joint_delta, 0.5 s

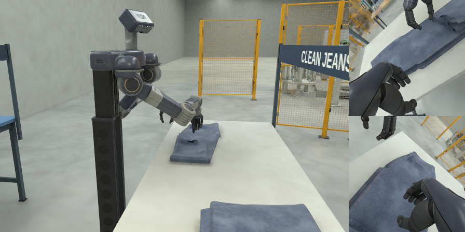R joints -28 59 -69 58 61 -52 -13, 334 306 84, 0 0 -100, 0 100 0, 39, tips 15 20 124, 21 74 125, 4 74 125, -12 75 122, -28 76 109. L joints -9 -40 87 109 75 -86 -63, 129 467 87, 0 -1 -100, -100 0 0, 37, tips 15 -21 124, 21 -73 126, 4 -73 126, -12 -73 122, -28 -75 109. Torso joints 625. Base. Camera 466 -1438 616, -14 96 -25, 99 15 0

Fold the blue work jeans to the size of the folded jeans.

R496501501495501501499500t500500500i500500500m500500500r500499500l500500500 L496500502495501501499500t500500500i500500499r500500500l500500500 B501524500
